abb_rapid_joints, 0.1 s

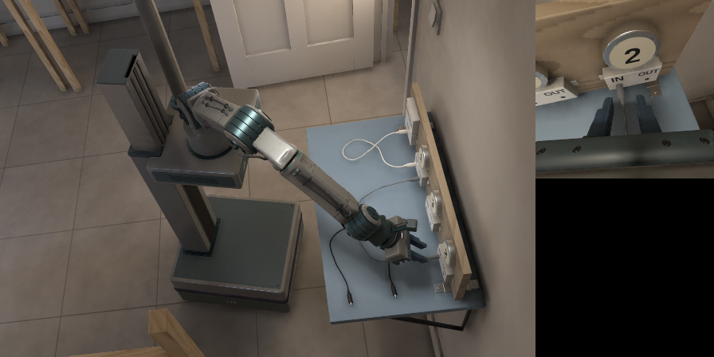R joints 47 53 21 76 33 24 108, 719 -342 91, 68 7 -73, 10 -99 0, 30. Torso joints 578. Camera 632 -1037 1503, -21 52 -83, 97 17 -14
MoveAbsJ [47.3,52.9,20.6,76.2,32.6,24.0,108.5], vmax, fine, tool0;
g_MoveTo 30.1;
Set_torso [578.1];

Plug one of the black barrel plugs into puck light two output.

MoveAbsJ [53.9,51.3,28.2,85.3,37.8,11.2,104.4], vmax, fine, tool0;
g_MoveTo 30.0;
